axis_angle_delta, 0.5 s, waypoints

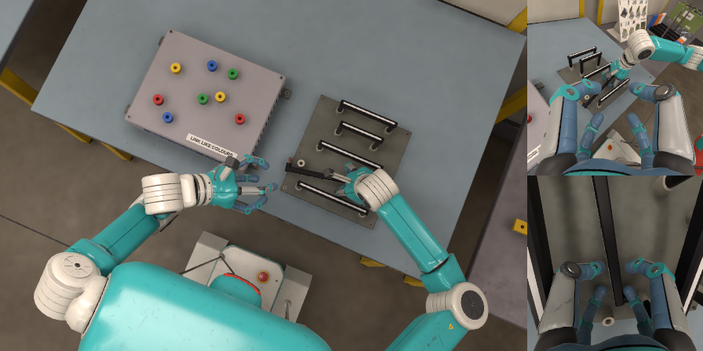R 479 -165 17, 18 14 -97, 74 -68 4, 39, tips 0 -26 123, 26 0 123, 0 26 123, -26 0 123. L 359 30 267, 48 -72 -51, -12 -63 77, 52, tips 0 33 123, 33 0 123, 0 -33 123, -33 0 123. Base. Camera 204 -30 1364, 15 6 -99, 38 -93 1

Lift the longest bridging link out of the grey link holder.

right position: 0.2 0.1 -0.2; rotation: 0.00 -0.03 1.00 6.0; gripper: 2.3; thumb: 0.0 0.8 0.0; index: -0.9 0.0 0.0; middle: 0.0 -0.9 0.0; ring: 0.7 0.0 0.1
left position: 0.0 0.0 0.0; thumb: 0.0 0.0 0.0; index: 0.0 0.0 0.0; middle: 0.0 0.0 0.0; ring: 0.0 0.0 0.0
base: 0.0 0.0 0.0
